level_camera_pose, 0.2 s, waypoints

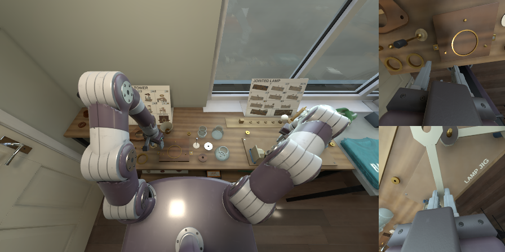R 559 682 376, 0 100 0, 73 0 -68, 14. L -189 669 342, 0 100 0, 94 0 -35, 50. Base. Head 0 54. Camera 821, 0 81 58, 100 0 0
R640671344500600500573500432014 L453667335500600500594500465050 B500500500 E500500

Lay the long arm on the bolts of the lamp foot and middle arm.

R648673341500600500562500421000
